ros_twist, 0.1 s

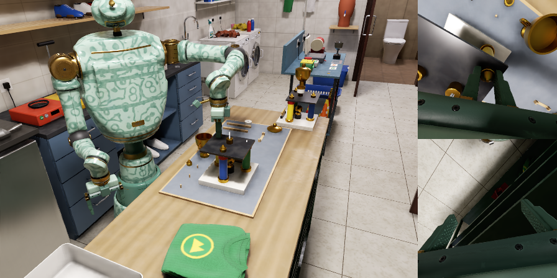R 374 -235 806, 0 0 -100, 0 100 0, 110. L 479 228 1043, 0 0 -100, -80 61 0, 23. Base. Camera 1391 -341 1581, -77 44 -46, 51 86 -3

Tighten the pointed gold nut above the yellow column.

right_twist: {linear: {x: 0.000, y: 0.000, z: 0.000}, angular: {x: 0.00, y: 0.00, z: 0.00}}
right_gripper: {position: 0.110}
left_twist: {linear: {x: 0.000, y: 0.000, z: 0.000}, angular: {x: 0.00, y: 0.00, z: -1.95}}
left_gripper: {position: 0.012}
cmd_vel: {linear: {x: 0.000, y: 0.000}, angular: {z: 0.00}}
